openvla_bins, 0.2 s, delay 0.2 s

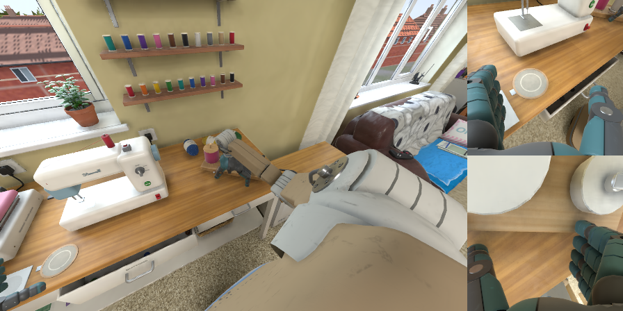R 17 117 864, 19 71 68, 97 -3 -24, 150, tips 0 -115 169, 43 61 183, 14 61 183, -14 61 183, -43 61 183. L -655 381 459, 24 -10 97, 97 0 -24, 156, tips 0 97 180, 43 -93 183, 14 -93 183, -14 -93 183, -43 -93 183. Camera 700, 0 -75 -66

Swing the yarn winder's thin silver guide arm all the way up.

127 125 126 130 122 140 245 128 125 126 128 132 129 128 132 129 128 132 129 128 132 129 128 128 128 128 128 128 255 128 128 128 128 128 128 128 128 128 128 128 128 128 128 128
